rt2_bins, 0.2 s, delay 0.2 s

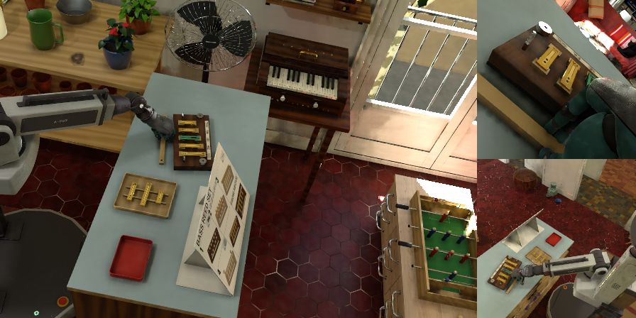R 584 253 17, 0 0 -100, 100 4 0, 14, tips 15 32 122, 23 61 123, 6 60 123, -8 29 64, -17 31 57. Base. Camera 588 -1172 1584, 14 64 -75, 99 -5 14

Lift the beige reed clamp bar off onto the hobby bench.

0 128 128 128 128 128 128 214 128 122 130 128 130 128 128 132 130 128 128 128 128 128 128 128 128 128
